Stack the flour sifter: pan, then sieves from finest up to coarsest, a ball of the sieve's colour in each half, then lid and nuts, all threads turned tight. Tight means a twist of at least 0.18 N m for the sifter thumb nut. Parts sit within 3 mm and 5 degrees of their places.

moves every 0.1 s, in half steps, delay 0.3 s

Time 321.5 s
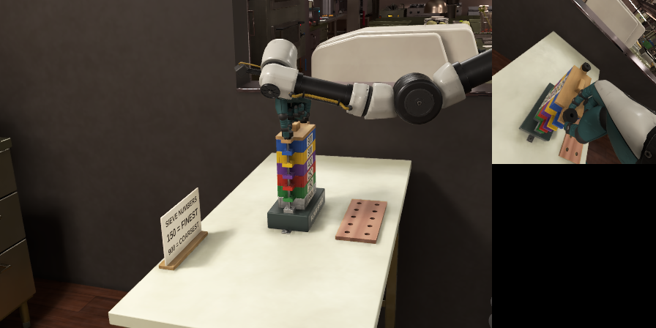C517 R523587589500600500535500594012t516528624i522564625m506545563r490543556l478541551e588559540

Rt511526491
Rt506512497i501488496
Rt501500500i505499500
Rt501498500i505502501
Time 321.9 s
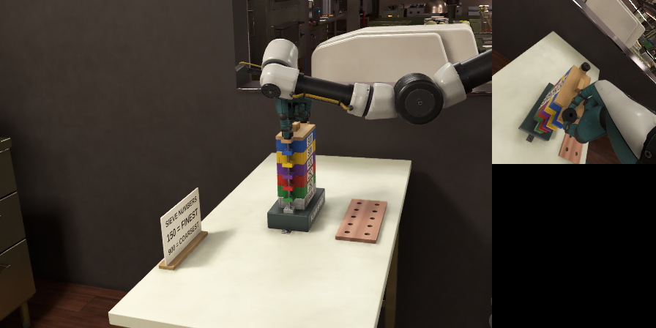C517 R523587589500600500535500594012t516527624i518564625m506545563r490543556l478541551e588558540

Rt501496499i503504500
Rt501491500i500510500m500499504r500499502l500499501
Rt499492500i496511500m500499507r500500504l501498505
Rt499495501i495506500m500498507r500499504l500499504
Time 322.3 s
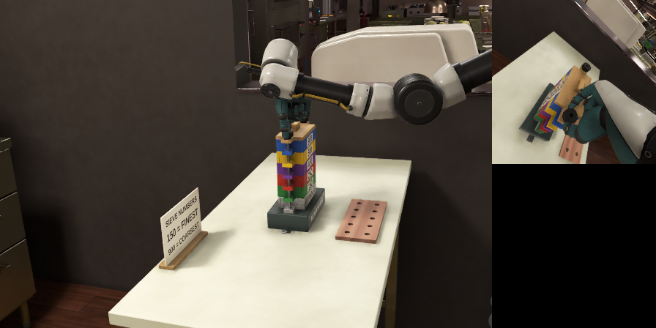C517 R523587589500600500535500594015t516525624i522566626m506545563r490543556l478541551e588559540

Rt499499500i495501499m500500506r500497504l501498504
R500496498t499501500i496499499m500500504r500497504l501499504
R496496499m500501503r500499504l501499504
R494496499500474502500r500501503l500501503
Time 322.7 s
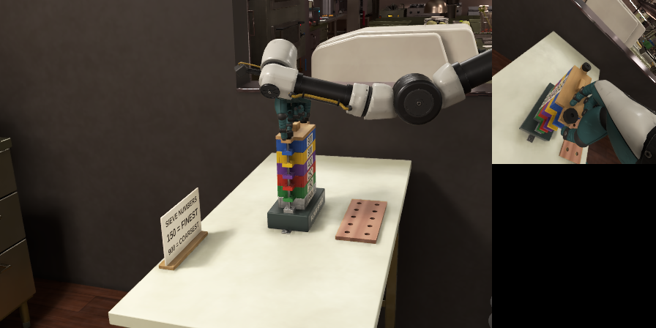C517 R523587589500600500535500594027t516517625i519576626m506543570r490542560l478540555e588559540

R498496498500438502500m500500501r500500502l500500501
R504498499500414500500r500500502l500500501
R506496499502408500500
R504496499502406500500
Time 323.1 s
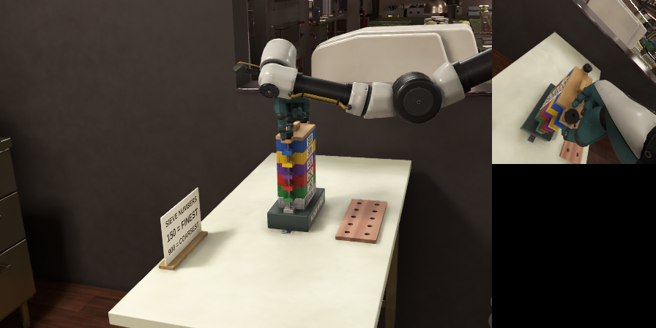C517 R521587589499600500524500597026t515518624i515575625m506544573r490541564l479539559e591563540

R502496498502406500500
R502496498502406500500
R502496498500406500500
R502494498500432500500
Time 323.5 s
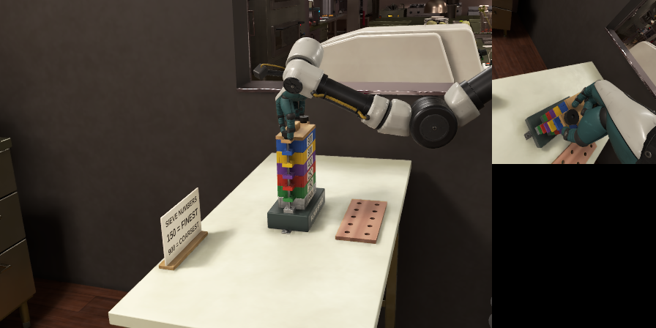C517 R522587589500600500461500592026t515518624i515575625m506543574r490540566l479539560e601575543

R502494498500468502500
hold
R501498496500500500500
R502496498
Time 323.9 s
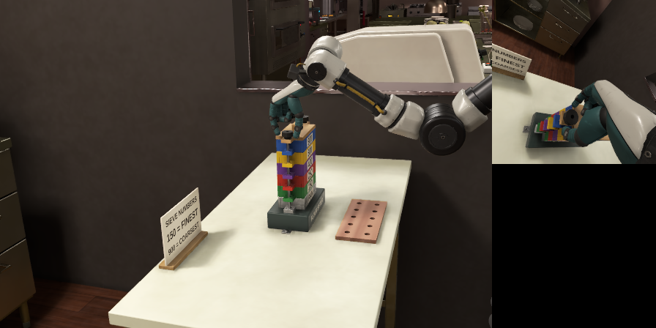C517 R522586589499600501419499559026t515518624i515575625m506543574r490540566l479539560e606579551

R504496499t500505500i500496500
R508498498
R507498496t500505500
Rt500504500i500496500
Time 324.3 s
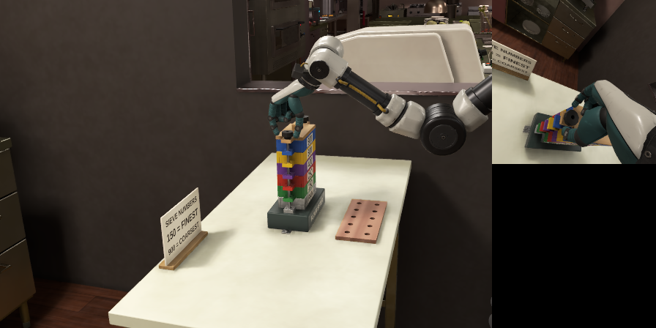C517 R522587589499600501419499558026t515518624i515575625m506543574r490540566l479539560e607579551

R503496495500508500500t500504500
R503496497500532500500t500504500i500496500
R502496498500556500500t500504500i500496500
R501496496500566500500t500504500i500501500
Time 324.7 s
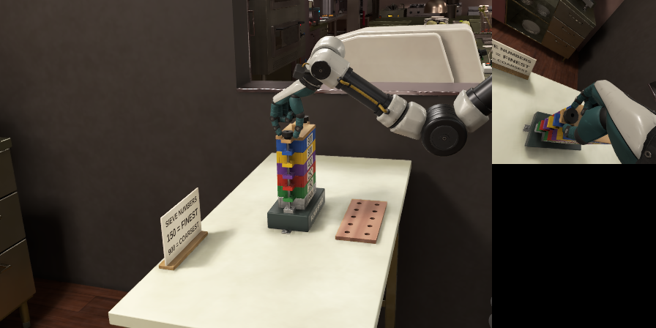C517 R522587589499600500419499559018t515524624i516570625m506543574r490540566l479539560e607579551

R501496496500570500500t501506499i500495499
R502496498500570500500t502515496i501486496m500500497r500500497l500501498
R502496500500570500500t503520493i503479493l501500497
R502496500500570500500t504521493i503480493m500500497r500500497l501501497
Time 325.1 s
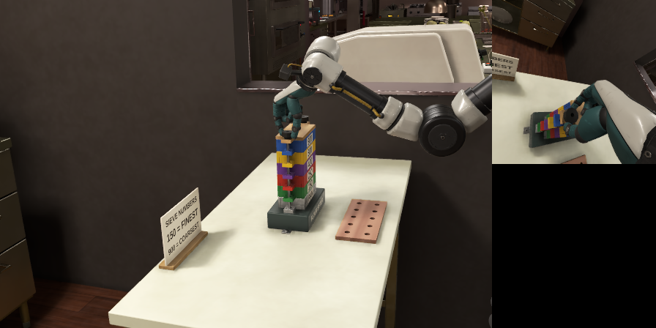C517 R523587589499600500446500584014t515527625i516569625m506543574r490540566l479539560e602577544

R502496498500570500500t506522492i502479493m500500497r500500497l501501497
R503496497500570500500t509522492i501480493m500500497r500500497
R503496497500494500500t512522493m500500497r500500497l500500498
Rt514522493i503481494m500500497r500500497l500500498
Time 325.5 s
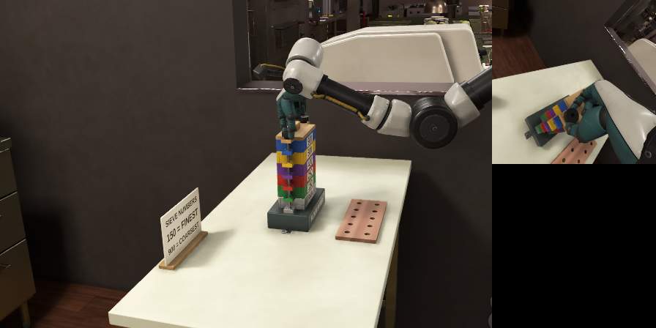C517 R522587589499600500491500600011t509529624i517566624m507543571r490540563l479539557e594569540

hold
Rm500500497r500501497l500501498
hold
R497496497500500502500t510524492i503479493m500501498l500501498
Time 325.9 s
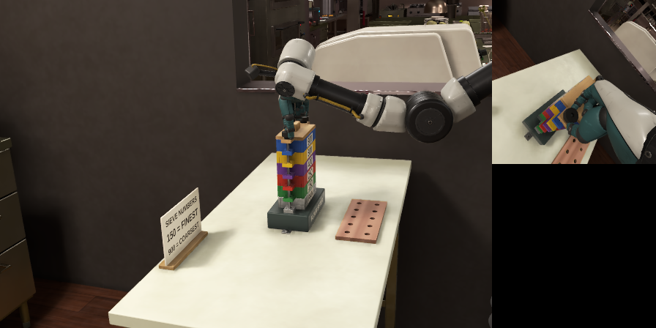C517 R523587589499600500495500600010t512529624i515565625m507543567r490540559l479540554e595569540

R497496497500516502500t511528489i504475490m500501498r499501499
R498496498500534502500l500501499
R495494497498546500500t511529489i503475490m500501499r499501499
R495494497498548500500r500501499
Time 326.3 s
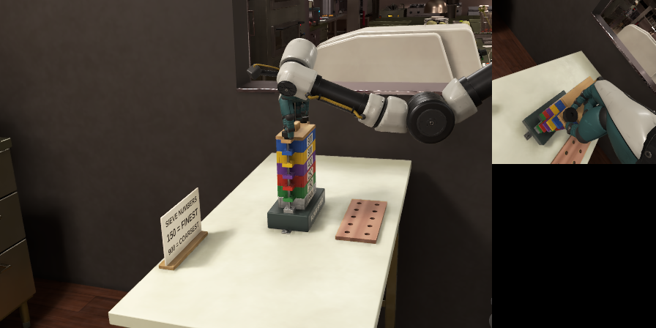C517 R523587589499600500497500600010t512529624i516565625m507544564r490541557l478541552e594569540

R495496497500550500500t515528489
R497494497500548502500
R499494496498540502500t520528488
R497494497498528502500
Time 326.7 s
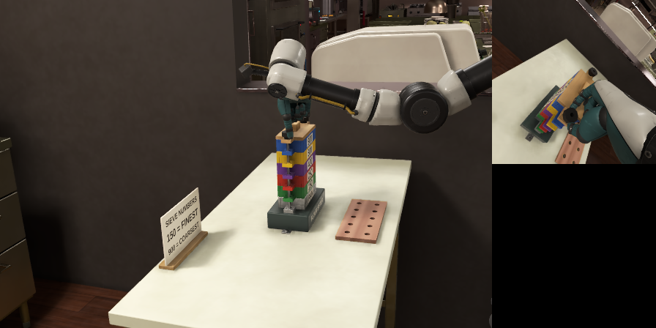C517 R523587589500600500527500596009t507530623i517565624m507545563r490542556l478542551e589560540

R502496498500498500500t522528488
hold
Rt520526489
hold
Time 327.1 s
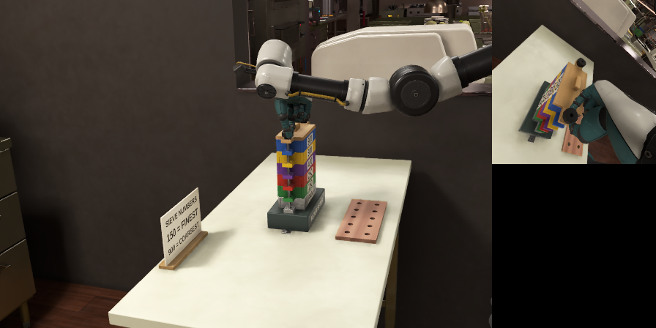C517 R523587588500600500549500587008t507532622i516564624m507545563r490543556l478542551e586554540

hold
R498498498500500500500i503478491
hold
hold
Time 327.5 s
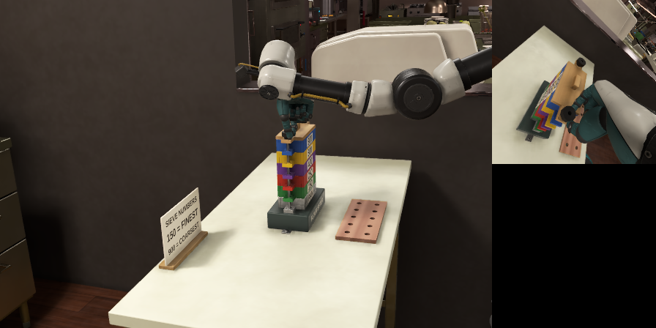C517 R524587588501600500544499590007t511532623i516563624m507545563r490543556l478542551e587556540

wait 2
Rt508513496i501489497
Rt499500500i500499500
Rt500498500i500502500
Rt501496500i500504500
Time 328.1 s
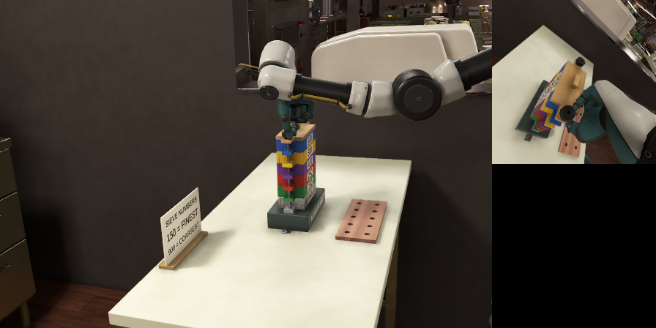C517 R525587588502600500544499590006t513533623i515563624m507545563r490543556l478542551e587556539

Rt504489500i500510500m500500502r500499502l500499501
R500498498t505487501i500513501m500499507r500497503l501498505
Rt505488501i500507501m500498507r500498506l500499503
Rt502496501m500499508r500499504l501499506
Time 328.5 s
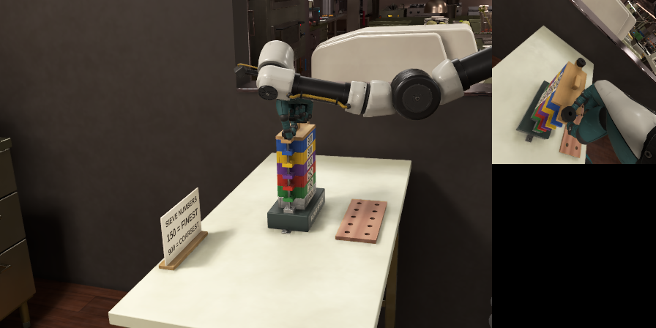C517 R524587588501600501544499590015t512527623i515568624m507545563r490542556l478542551e587556540

R498496500t500500501r500500503l500499504
R487492507499500504500m500500504r500500502
R483490508499484504500r500500502
R491492504500452502500r500500502l501500501
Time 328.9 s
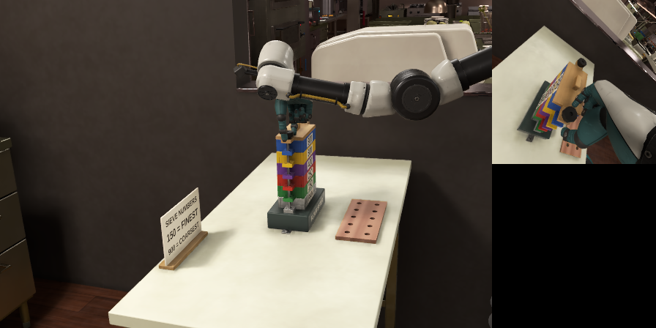C517 R523587588501600500544499590027t516517624i515575625m507543572r490540562l479540557e587556540

R500496498500426502500r500500502l501500501
R503496497502414502500r500500502
R503494497502410502500r500500502
R503496497502408500500
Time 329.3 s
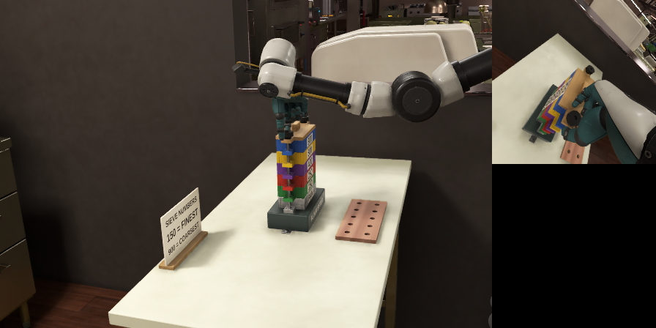C517 R521587589499600499517501598026t515518625i515575625m507543574r490540564l479539559e590562540

R502496498502406500500
R502496498502406500500
R502496498502416500500
R503496497500448500500
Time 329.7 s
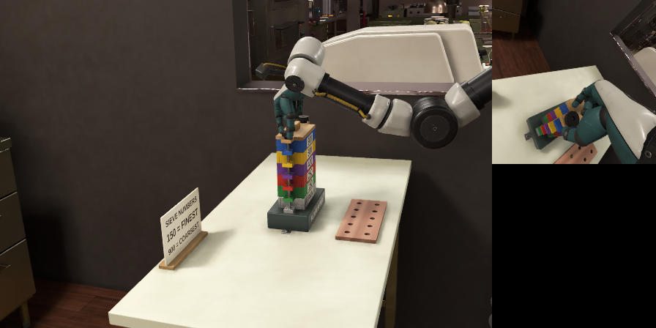C517 R521587589499600500455500589026t515518625i515575625m507543574r490540566l479539559e600575544

R502496498
hold
hold
hold
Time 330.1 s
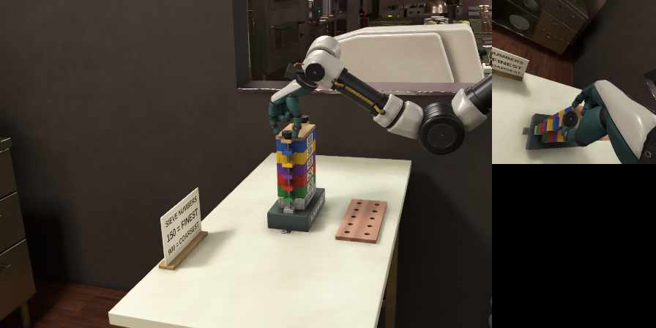C517 R521587589499600500424499565026t515518625i515575625m507543574r490540566l479539559e605578550

hold
hold
R502496502
hold
hold
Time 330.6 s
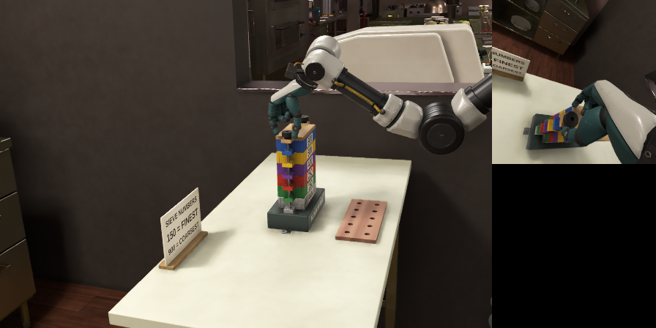C517 R521587589499600500425499566026t515518625i515575625m507543574r490540566l479539559e605578550

hold
R507498492t500506500i500495500
R512498487
R512498489i500495500
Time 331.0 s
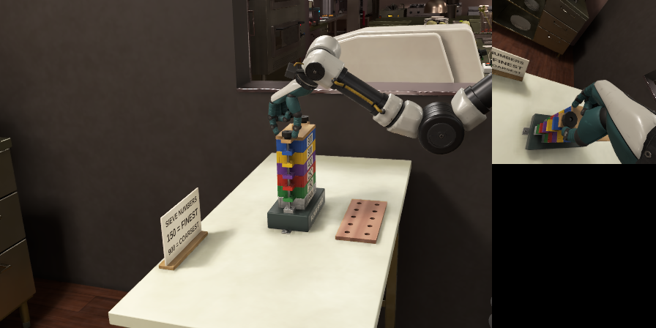C517 R521587590499600500425500566026t515518625i515575625m507543574r490540566l479539559e605578550

R507496494500504502500t500505500i500495500
R502496498500526500500t500505500i500495500
R502496498500548500500t500505500i500495500
R501496496500562500500t500502500i499500500
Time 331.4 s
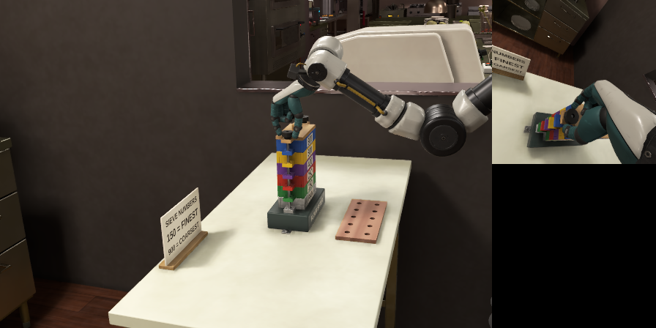C517 R522587589499600500425499566018t515523625i515570625m507543574r490540566l479539559e606579549

R501496496500564500500t502509498i501491498m500500499r500500499
R502496498500566500500t503518495i503482495m500500497r500500497l500500497
R502496500500564500500t503524492i504475491
R502496498500566500500m500500497r500500497
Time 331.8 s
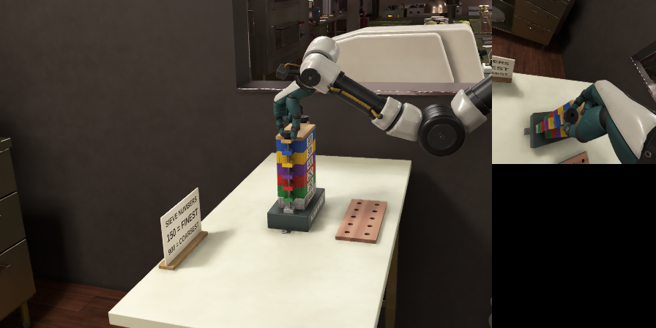C517 R522587588499600500450500587014t514527625i515568626m507543574r490540566l479539559e601576543

R503496497500566500500t506525491i503476491m500500497r500500497l501501498
R505496497500566498500t509524492m500500497l501501498
R503496497500500500500t513524492m500500497r500500497l501501498
Rt515524492m500500497r500500497l500500498
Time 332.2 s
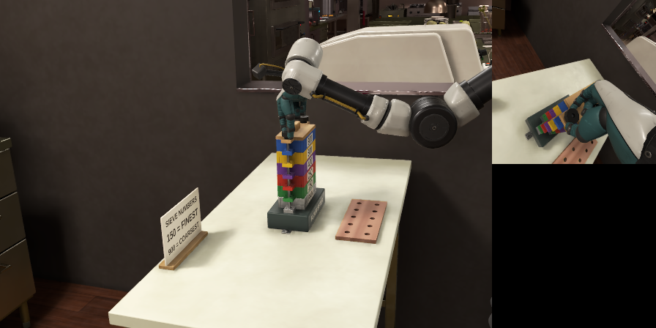C517 R522587589498600500493500600010t509529624i517565625m507543571r490540563l479539556e594568540

hold
Rt514525491m500500497r500501498l500500498
hold
Rt514525491m500501497r500501498l500501498
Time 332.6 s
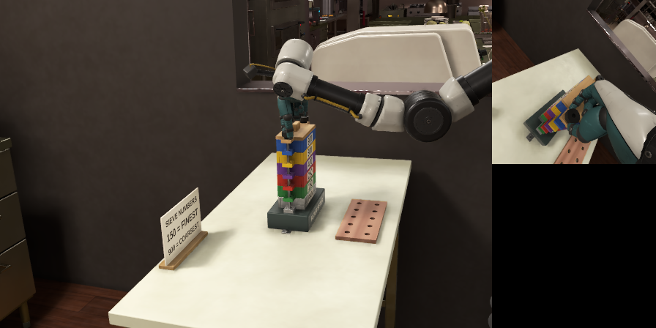C517 R522587589498600500498500600010t509529624i519565625m507543567r490540559l479540554e594569540

R502496498500510500500t515532487i502471487r499501499
R502496498500524500500t516533486i502469486r499501499
R502496498500536500500t517534485i503469486m500501499r499501499
R503496497500540500500r500502499
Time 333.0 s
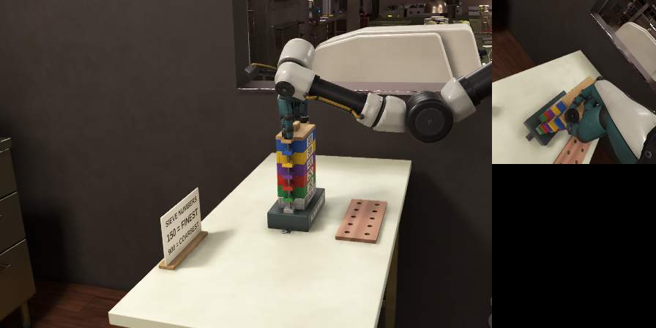C517 R522587589498600500499500600011t510529624i519565625m507544564r490541557l479541552e594568540

R503496497500492500500t519534485
hold
Rt520535485i504470487
R502496498
